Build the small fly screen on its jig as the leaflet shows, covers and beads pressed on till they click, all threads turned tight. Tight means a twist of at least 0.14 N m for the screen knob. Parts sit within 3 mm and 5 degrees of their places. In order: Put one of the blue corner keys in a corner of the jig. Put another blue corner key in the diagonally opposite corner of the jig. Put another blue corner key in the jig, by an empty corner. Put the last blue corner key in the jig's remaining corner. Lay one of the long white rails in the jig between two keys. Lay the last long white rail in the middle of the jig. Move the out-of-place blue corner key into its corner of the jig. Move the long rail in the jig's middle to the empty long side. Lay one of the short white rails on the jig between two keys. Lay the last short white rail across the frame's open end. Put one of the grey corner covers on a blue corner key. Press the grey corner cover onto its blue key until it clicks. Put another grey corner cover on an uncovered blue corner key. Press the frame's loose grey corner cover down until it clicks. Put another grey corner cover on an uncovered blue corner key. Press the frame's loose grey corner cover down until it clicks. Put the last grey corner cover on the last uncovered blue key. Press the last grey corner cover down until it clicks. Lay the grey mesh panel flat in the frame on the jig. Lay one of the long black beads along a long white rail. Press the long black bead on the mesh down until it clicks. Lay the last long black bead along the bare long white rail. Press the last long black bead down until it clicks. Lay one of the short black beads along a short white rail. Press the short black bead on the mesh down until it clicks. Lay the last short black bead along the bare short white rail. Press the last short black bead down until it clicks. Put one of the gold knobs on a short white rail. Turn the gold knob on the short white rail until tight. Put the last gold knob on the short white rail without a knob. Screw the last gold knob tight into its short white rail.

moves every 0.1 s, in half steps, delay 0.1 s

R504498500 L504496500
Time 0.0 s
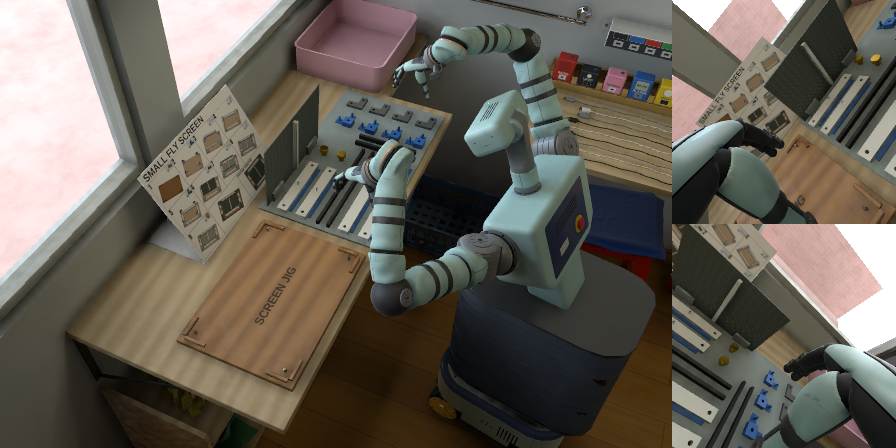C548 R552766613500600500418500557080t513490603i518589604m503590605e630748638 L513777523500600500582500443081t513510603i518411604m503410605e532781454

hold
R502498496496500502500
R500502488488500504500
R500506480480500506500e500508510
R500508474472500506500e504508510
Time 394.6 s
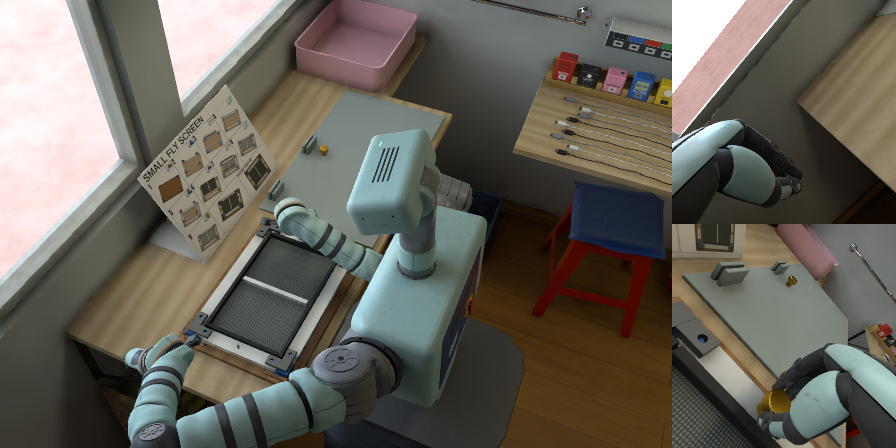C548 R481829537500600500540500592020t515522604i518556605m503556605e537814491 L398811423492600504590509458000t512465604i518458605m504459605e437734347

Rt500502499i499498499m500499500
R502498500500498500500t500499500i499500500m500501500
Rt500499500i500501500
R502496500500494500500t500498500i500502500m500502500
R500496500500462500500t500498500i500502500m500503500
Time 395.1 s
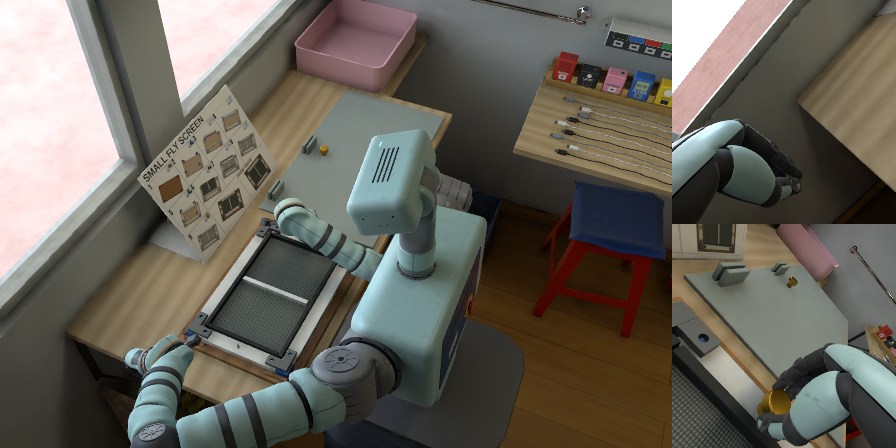C548 R481829537500600500539500592024t514521604i518557605m503557605e537814492 L398812423492600504590509458000t512465604i518458605m504459605e437734347

R500496500500426500500t500496500i500505500m500505500
R504498500500410500500t499496500e601482632
R506498502498408500500
R504498502496408500500
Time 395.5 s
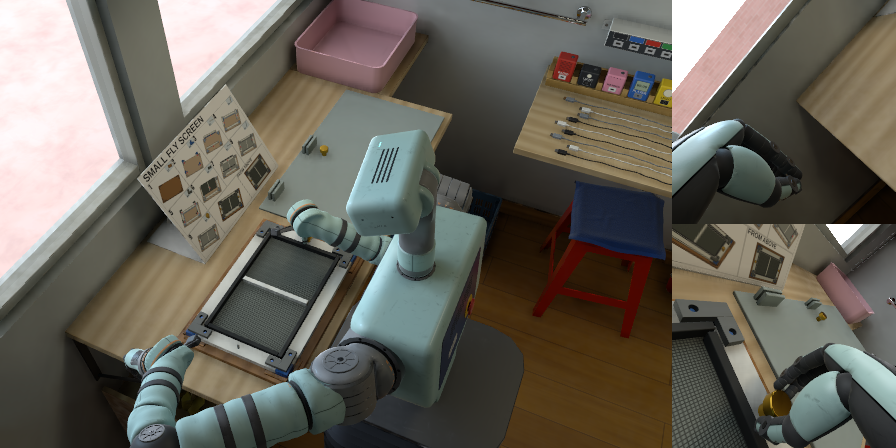C548 R481828536501600502494498600031t514517604i518562606m503561605e551813509 L398812423492600504590509458000t512465604i518458605m504459605e437734347

R502498500498408500500m500501500
R502498498498406500500t499500500
R502496498496406500500
R504494498496408500500e546400576
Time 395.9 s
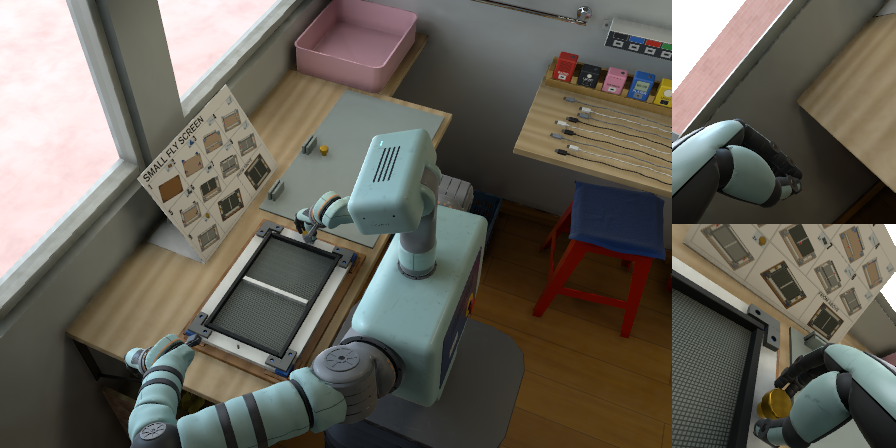C548 R481829537501600501431500573034t513516604i518563606m503563605e569797536 L398812423492600504590509458000t512465604i518458605m504459605e437734348

R504494500498408502500
R502496500498406502500
R500496500498406502500
R500494502498408502500e478430538
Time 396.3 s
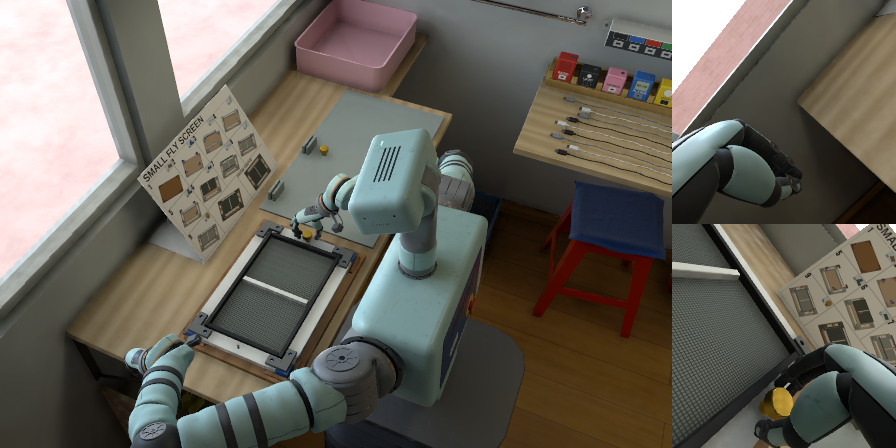C548 R482829536501600501402501520034t513516604i518563606m503563605e576776550 L398811423492600504590509458000t512465604i518458605m504459605e437734348

R500494504498410500500
R500494502498408500500e458488512
R500494500498406500500
R500494498498408502500
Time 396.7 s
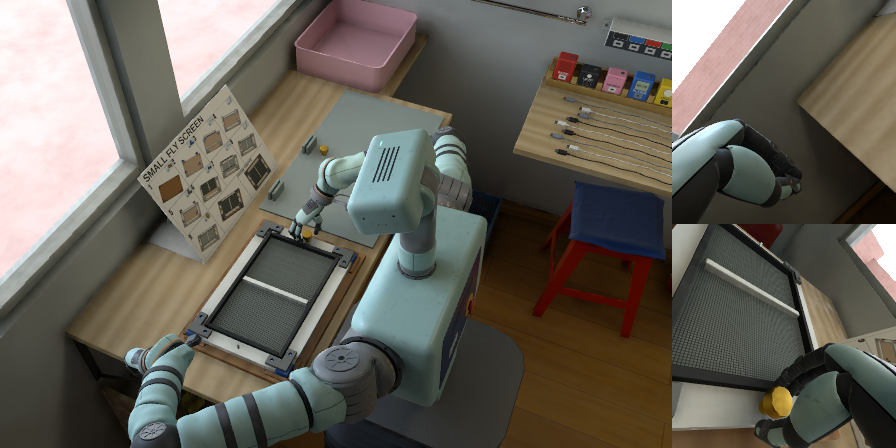C548 R482829537501600501417502445034t513516604i518563606m503563605e570767556 L398811423492600504590509458000t512465604i518458605m504459605e437734348

R500494498498408500500
R498496500500408500500
R498496500500406500500t500503500i500497500m500498500
R500496498500408498500t500505500i500494500m500496500
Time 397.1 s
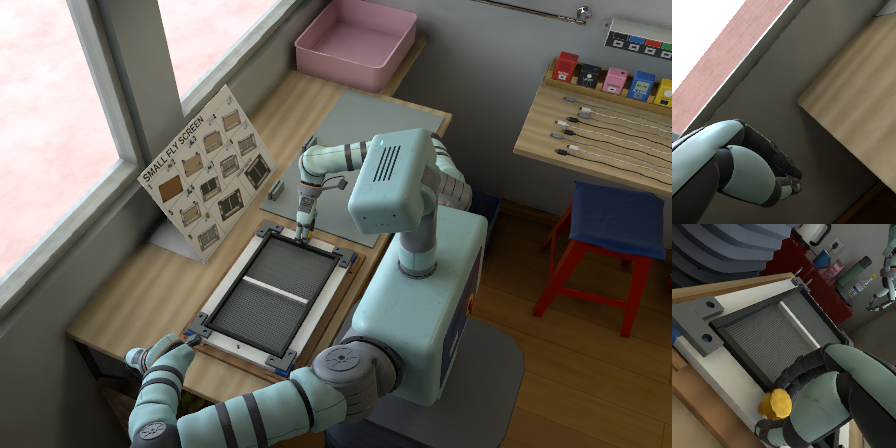C548 R482829537500600500472500404034t513516604i518563606m503563605e556770556 L398811423492600504590509458000t512465604i518458605m504459605e437734348

R502496498502408498500t500505500m500496500
R502496500502408500500t500504500i500495500m500496500
R500496500502414500500t500504500m500496500
R500496500502448500500t500503499i500497499m501500500
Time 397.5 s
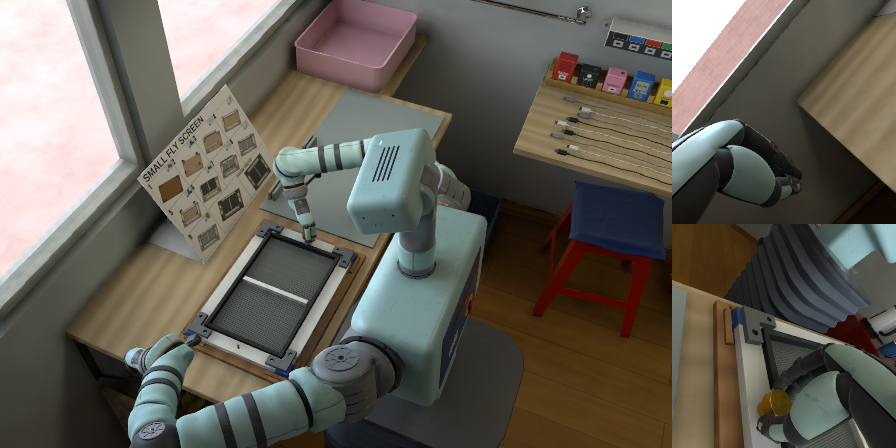C548 R482829537500600499541500409025t513520604i518558606m503559605e540770554 L398812423492600504590509458000t512465604i518458605m504459605e437734348

R500496500502488498500t500508498i500493498m500499500
R502498500502536500500t501513496i499490497m500498499
R502498498502574500500i499490497
R504496500500590500500t501514497i499489497m500496499
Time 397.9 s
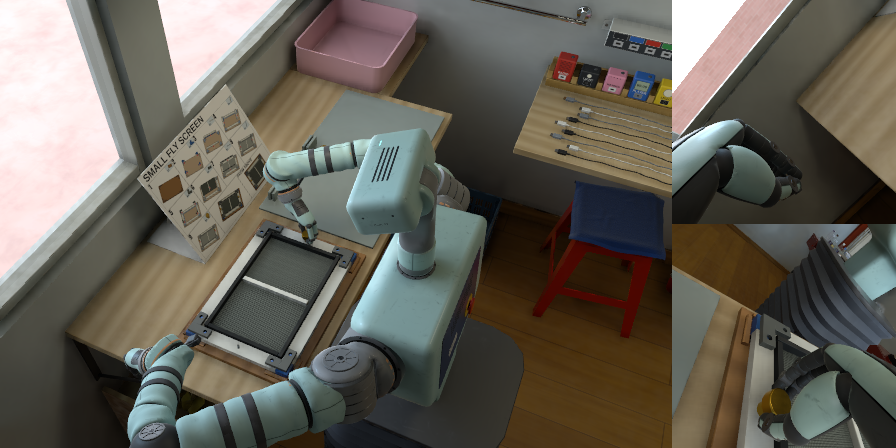C548 R481829537500600500556500417022t513522604i518556605m503557605e537769554 L398812423492600504590509458000t512465604i518458605m504459605e437734347

R504496500500592500500
R502496498500592500500
R500498498500592502500t503513496
R502498498502592502500
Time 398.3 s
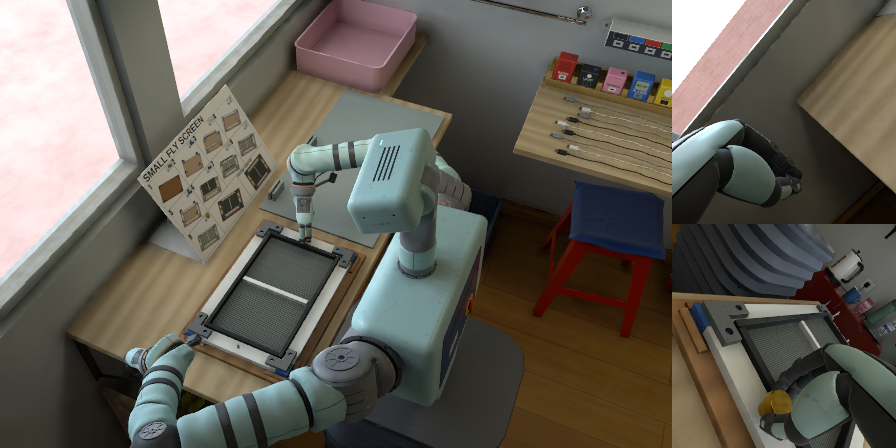C548 R482829537501600500484500401021t511523604i518556605m503557605e553770556 L398811423492600504590509458000t512465604i518458605m504459605e437734347

R502498498500592502500
R502498500500592502500
R502498500500592500500e548484500
R502498498500590500500
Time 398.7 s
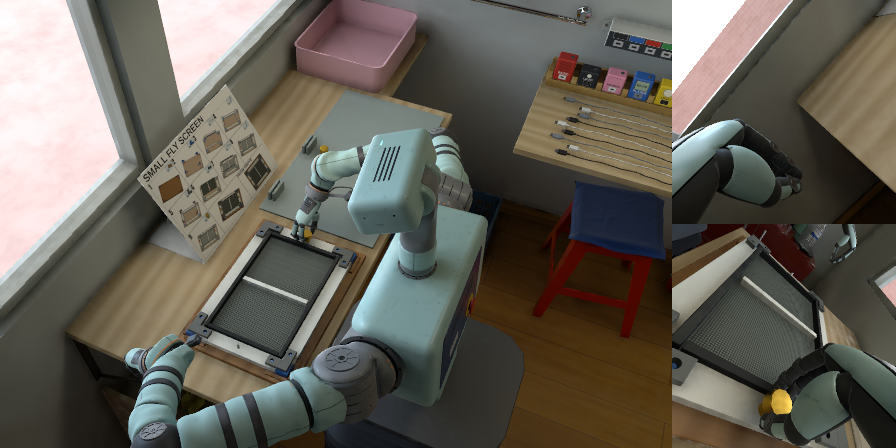C548 R482829537501600501424501435020t512523604i518556605m503556605e568766556 L398811423492600504590509458000t512465604i518458605m504459605e437734348

R502498496500590500500e530522486
R502498496500590502500
R500498498502592502500
R500498500502594500500
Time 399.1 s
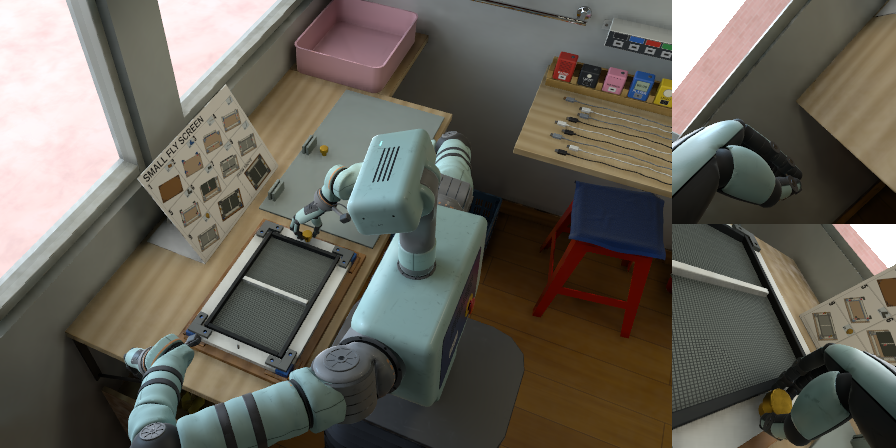C548 R482829536501600499400501498020t512523604i518556605m503556605e575770554 L398811423492600504590509458000t512465604i518458605m504459605e437734348

R500498500502594500500
R500498500504592500500
R500498500504592498500
R500498500502594498500
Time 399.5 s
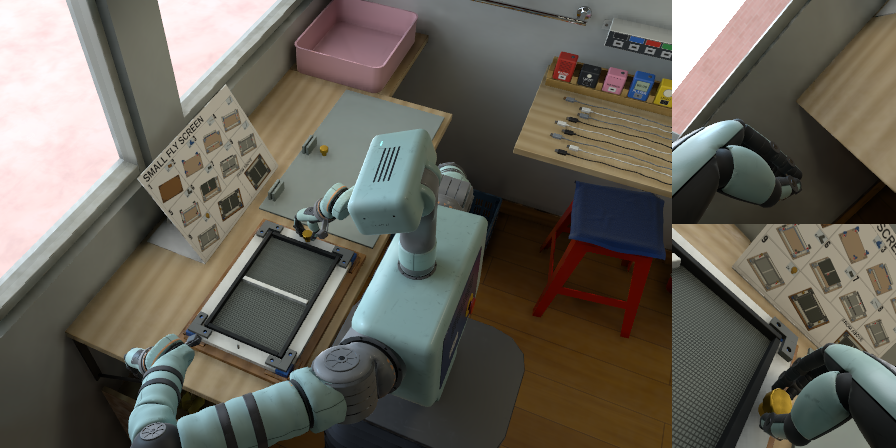C548 R481829537500600499422500563020t512523604i518556605m503556605e571788544 L398811423492600504590509458000t512465604i518458605m504459605e437734348

R500498498502592498500
R500496498502592498500
R500496500502592500500e401576336
R500496498502592498500t504514496
